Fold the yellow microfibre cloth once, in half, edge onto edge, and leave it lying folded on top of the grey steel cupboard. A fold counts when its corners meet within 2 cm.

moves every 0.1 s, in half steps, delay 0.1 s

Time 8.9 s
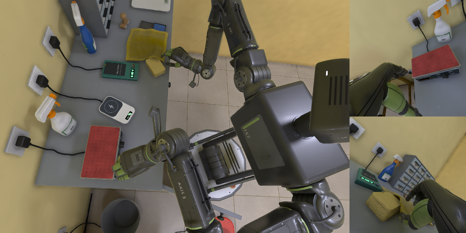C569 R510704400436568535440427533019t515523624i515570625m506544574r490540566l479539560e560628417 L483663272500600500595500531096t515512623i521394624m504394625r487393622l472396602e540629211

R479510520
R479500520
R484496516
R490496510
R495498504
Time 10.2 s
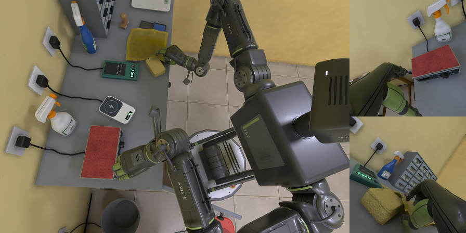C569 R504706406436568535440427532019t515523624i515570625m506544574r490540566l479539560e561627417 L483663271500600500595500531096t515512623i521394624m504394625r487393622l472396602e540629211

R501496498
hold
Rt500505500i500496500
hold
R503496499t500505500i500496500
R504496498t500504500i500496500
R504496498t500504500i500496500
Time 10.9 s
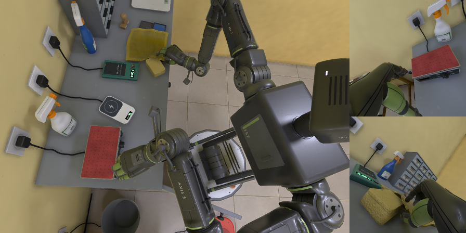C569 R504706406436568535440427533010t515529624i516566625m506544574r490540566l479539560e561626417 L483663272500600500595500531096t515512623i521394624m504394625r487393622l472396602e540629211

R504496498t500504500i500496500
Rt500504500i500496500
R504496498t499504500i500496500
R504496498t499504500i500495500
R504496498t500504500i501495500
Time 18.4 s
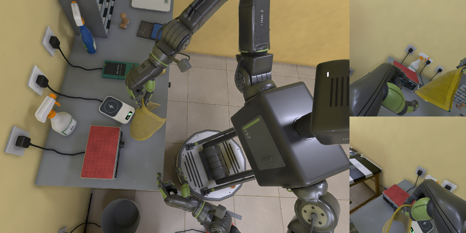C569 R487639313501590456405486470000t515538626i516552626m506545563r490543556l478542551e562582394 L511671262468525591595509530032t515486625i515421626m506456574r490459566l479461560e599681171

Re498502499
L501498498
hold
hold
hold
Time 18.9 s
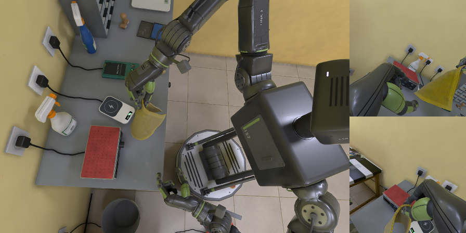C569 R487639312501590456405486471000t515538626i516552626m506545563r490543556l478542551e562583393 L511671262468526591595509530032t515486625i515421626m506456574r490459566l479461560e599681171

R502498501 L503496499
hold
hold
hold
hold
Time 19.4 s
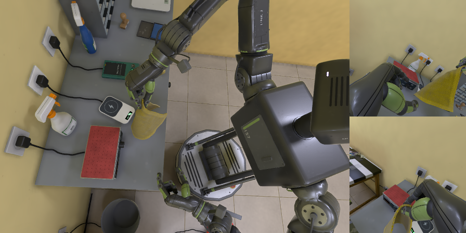C569 R487639313501590456405486471000t515538626i516552626m506545563r490543556l478542551e562583394 L512671262468526591595509530032t515486625i515421626m506456574r490459566l479461560e599680171

hold
hold
hold
hold
hold
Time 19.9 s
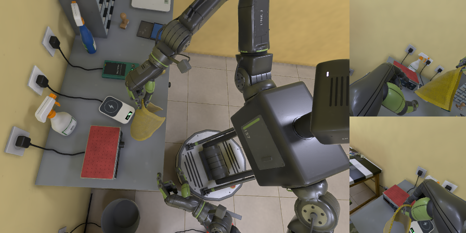C569 R487639313501590456405486471000t515538626i516552626m506545563r490543556l478542551e562583394 L512671262468526591595509530032t515486625i515421626m506456574r490459566l479461560e599680171

hold
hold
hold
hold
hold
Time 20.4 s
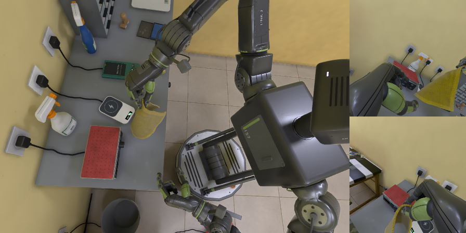C569 R487639313501590456405486471000t515538626i516552626m506545563r490543556l478542551e562583394 L512671262468526591595509530032t515486625i515421626m506456574r490459566l479461560e599680171

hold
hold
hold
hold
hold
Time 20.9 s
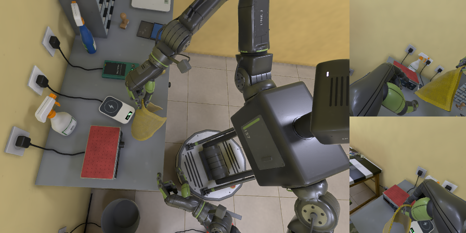C569 R487639313501590456405486471000t515538626i516552626m506545563r490543556l478542551e562583394 L512671262468526591595509530032t515486625i515421626m506456574r490459566l479461560e599680171

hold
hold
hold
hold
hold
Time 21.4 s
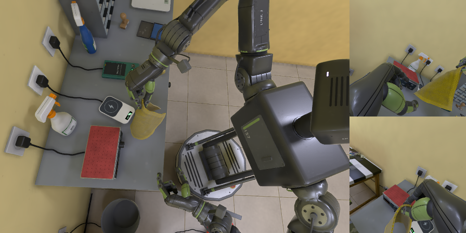C569 R487639313501590456405486471000t515538626i516552626m506545563r490543556l478542551e562583394 L512671262468526591595509530032t515486625i515421626m506456574r490459566l479461560e599680171

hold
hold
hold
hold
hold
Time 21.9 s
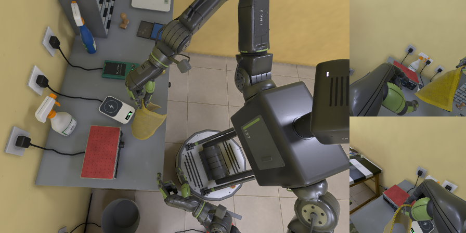C569 R487639313501590456405486471000t515538626i516552626m506545563r490543556l478542551e562583394 L512671262468526591595509530032t515486625i515421626m506456574r490459566l479461560e599680171

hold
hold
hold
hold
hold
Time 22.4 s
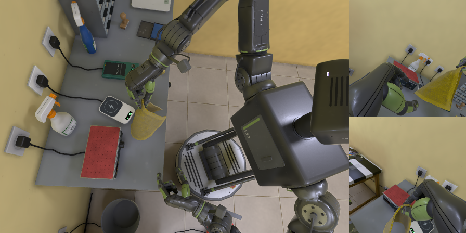C569 R487639313501590456405486471000t515538626i516552626m506545563r490543556l478542551e562583394 L512671262468526591595509530032t515486625i515421626m506456574r490459566l479461560e599680171

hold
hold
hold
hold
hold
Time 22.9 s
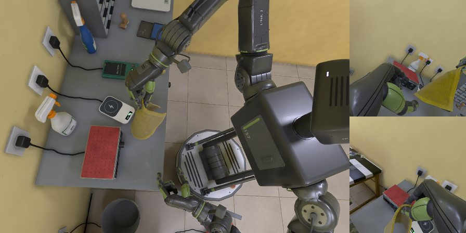C569 R487639313501590456405486471000t515538626i516552626m506545563r490543556l478542551e562583394 L512671262468526591595509530032t515486625i515421626m506456574r490459566l479461560e599680171

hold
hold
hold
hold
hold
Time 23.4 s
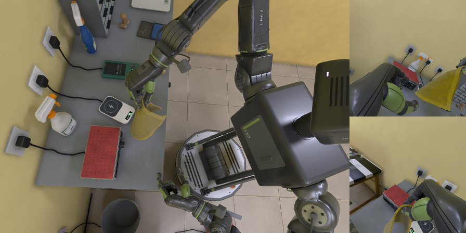C569 R487639313501590456405486471000t515538626i516552626m506545563r490543556l478542551e562583394 L512671262468526591595509530032t515486625i515421626m506456574r490459566l479461560e599680171

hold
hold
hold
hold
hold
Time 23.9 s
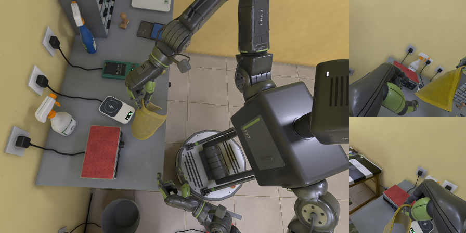C569 R487639313501590456405486471000t515538626i516552626m506545563r490543556l478542551e562583394 L512671262468526591595509530032t515486625i515421626m506456574r490459566l479461560e599680171

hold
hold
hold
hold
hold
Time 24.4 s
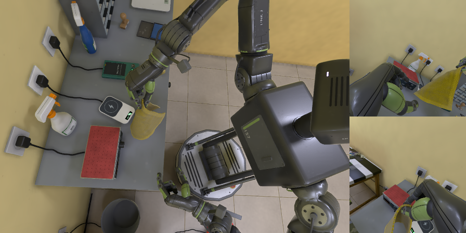C569 R487639313501590456405486471000t515538626i516552626m506545563r490543556l478542551e562583394 L512671262468526591595509530032t515486625i515421626m506456574r490459566l479461560e599680171

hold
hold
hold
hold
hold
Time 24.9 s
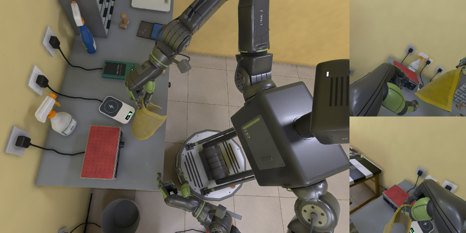C569 R487639313501590456405486471000t515538626i516552626m506545563r490543556l478542551e562583394 L512671262468526591595509530032t515486625i515421626m506456574r490459566l479461560e599680171

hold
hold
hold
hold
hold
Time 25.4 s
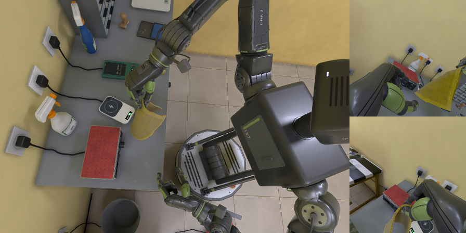C569 R487639313501590456405486471000t515538626i516552626m506545563r490543556l478542551e562583394 L512671262468526591595509530032t515486625i515421626m506456574r490459566l479461560e599680171

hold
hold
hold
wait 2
R500498500500502500500 L500498500t500495500i500505500
R500496500500504500500 L498496503
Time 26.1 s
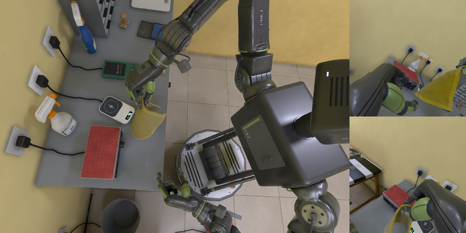C569 R487639313500590456405486471000t515538626i516552626m506545563r490543556l478542551e562582393 L512671262468526591595509530030t515485625i515422626m506456574r490459566l479461560e599680171

R501492498500510500500e509484484 L496492507503498499500t500495500i500505500
R500488496500516500500e517474475 L497490510503496499500t500495500i500505500
R499484495500522500500e523462460 L495488513503494499500t500495499i500506499
R499480495500526500500e529456450 L493484517503494499500t501481495i502520495m500500498r500500498l500499498e477514516
R499478495503530499500e525462457 L491482520504494500500t500492498i500508498m500500499r500501500l500500499
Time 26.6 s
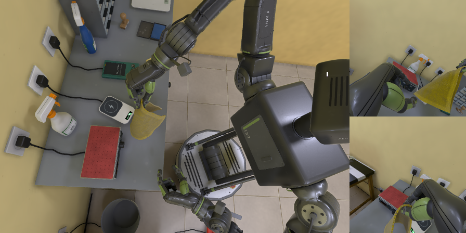C569 R486636312494590456402486487000t515538626i516552626m506545563r490543556l478542551e567575385 L510669265465524591594507534012t516473623i516435624m506457573r490459565l479461559e595684174

R500476493503534499500e512480475 L490480522504492500500t499504501i499495501m500500501l500500501
R497474494500536500500e501492487 L490480522504492498500r500500501l500500501
R496474495499536502500e493496492 L489480523504492498500
R496474495499534502500e487496490 L487480522504492500500
R497474494500534500500e481498489 L490482522504494500500
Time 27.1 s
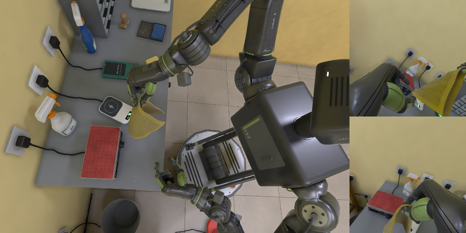C569 R484630311480590461403486518000t515538625i517552626m506545563r490543556l478542551e567571381 L506664271459520589591505541018t514476624i515430625m506457574r490460566l479461559e587689182

R498474492500534500500e476500486 L490482522505494499500
R498476492500534500500e470500485 L490480522505492499500
R497476494500534500500e463502483 L490480522504492500500
R495474493500536500500e457504482 L490480522503492499500
R497474494500534500500e451508481 L490482522504492498500
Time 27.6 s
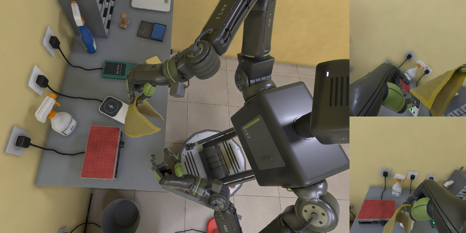C569 R483624309469590470413486548000t514538625i517552626m506545563r490543556l478542551e558572377 L503659277454517587588503547018t514477624i515430625m506457574r490460566l479461559e579693192

R497476494500534500500e449510480 L490480522505494499500
R499478495500530500500e449512480 L491482520504494500500
R499482495500526500500e453514482 L493484517503494499500
R499484495500520500500e458514485 L495488513503496499500
R500488496500516500500e466512487 L497490510502496501500
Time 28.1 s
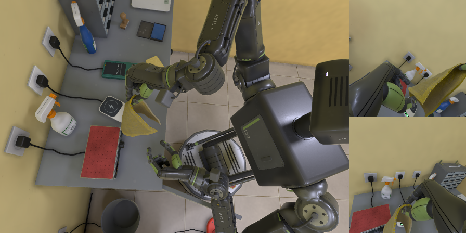C569 R481619308462590479428486568000t514538625i517552626m506545563r490543556l478542551e546575372 L500655281449515585586500551018t514477624i515430625m506457574r490460566l479461559e572695200

R501490498500512500500e477508491 L499492506
Re487506495
R503496499 L503498502
hold
hold
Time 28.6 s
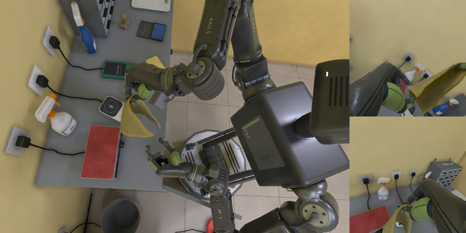C569 R481618308461590481432486572000t514538625i517552626m506545563r490543556l478542551e542576371 L499654282448514584585501552018t514477624i515430625m506457574r490460566l479461559e571695202

L503498499501500498500
hold
R504498498499502502500
hold
hold
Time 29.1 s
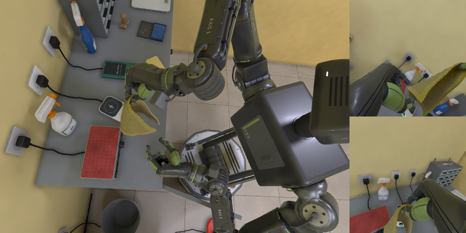C569 R481618308461590481433486573000t514538625i517552626m506545563r490543556l478542551e543576370 L499654282448514584585499552018t514477624i515430625m506457574r490460566l479461559e571695202

hold
hold
L503496499
hold
hold
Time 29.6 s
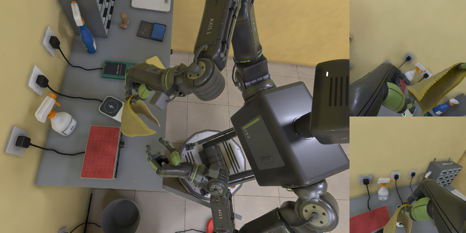C569 R481618308461590481433486573000t514538625i517552626m506545563r490543556l478542551e543576370 L499654282448514584585500552018t514477624i515430625m506457574r490460566l479461559e571695202

hold
hold
hold
hold
hold
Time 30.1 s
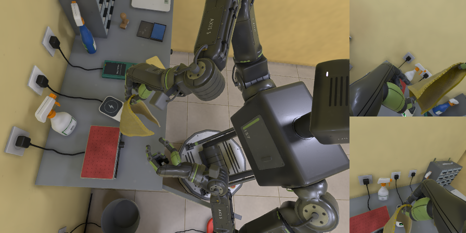C569 R481618308461590481433486573000t514538625i517552626m506545563r490543556l478542551e543576370 L499654282448514584585500552018t514477624i515430625m506457574r490460566l479461559e571695202

hold
hold
hold
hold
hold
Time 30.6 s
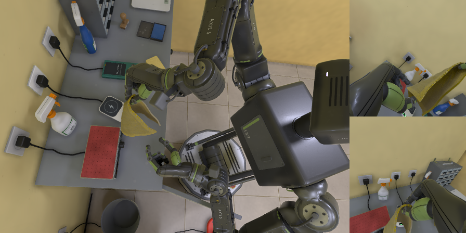C569 R481618308461590481433486573000t514538625i517552626m506545563r490543556l478542551e543576370 L499654282448514584585500552018t514477624i515430625m506457574r490460566l479461559e571695202

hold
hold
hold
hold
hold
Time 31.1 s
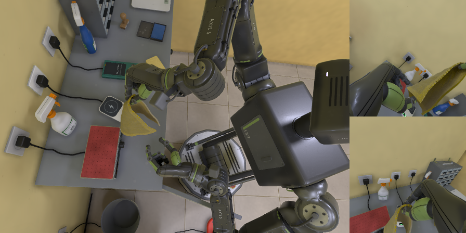C569 R481618308461590481433486573000t514538625i517552626m506545563r490543556l478542551e543576370 L499654282448514584585500552018t514477624i515430625m506457574r490460566l479461559e571695202

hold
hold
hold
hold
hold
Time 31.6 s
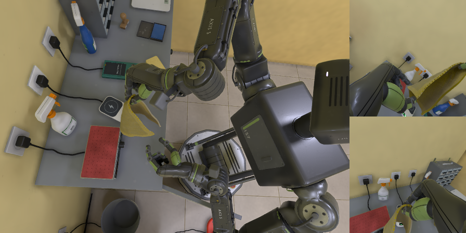C569 R481618308461590481433486573000t514538625i517552626m506545563r490543556l478542551e543576370 L499654282448514584585500552018t514477624i515430625m506457574r490460566l479461559e571695202

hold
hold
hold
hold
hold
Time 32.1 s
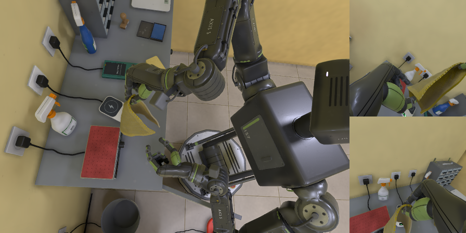C569 R481618308461590481433486573000t514538625i517552626m506545563r490543556l478542551e543576370 L499654282448514584585500552018t514477624i515430625m506457574r490460566l479461559e571695202

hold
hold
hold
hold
L503500506499496502500t501502500i500497500
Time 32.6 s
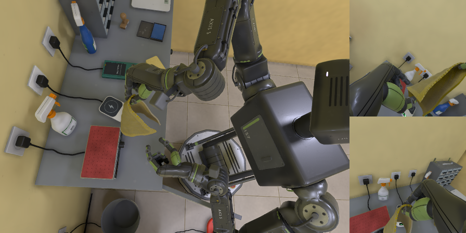C569 R481618308461590481433486573000t514538625i517552626m506545563r490543556l478542551e543576370 L499654282448514584585500552018t514477624i515430625m506457574r490460566l479461559e571695202

L505502515499492502500
R504496500 L507502525498488499500i500498500
L507498532498484499500
L505498535498484499500
R503498499 L500498532498484499500e477502556
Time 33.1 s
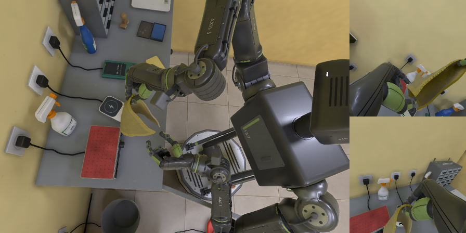C569 R481617308461590481433486573000t514538625i517552626m506545563r490543556l478542551e543576370 L500655289439516578579500562022t515479624i515428625m506457574r490460566l479461559e568698214

L488498525498488499500
L478496517498492499500
L474498506
L476498498
L483498493
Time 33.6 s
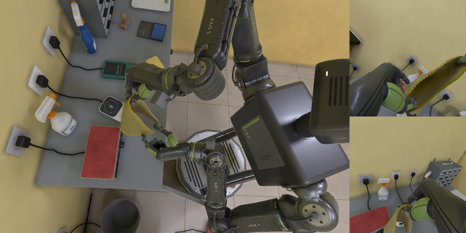C569 R481617308461590481433486573000t514538625i517552626m506545563r490543556l478542551e543576370 L494655293434517573574501567022t515479624i515428625m506457574r490460566l479461559e563697221

L491496495
hold
hold
hold
hold
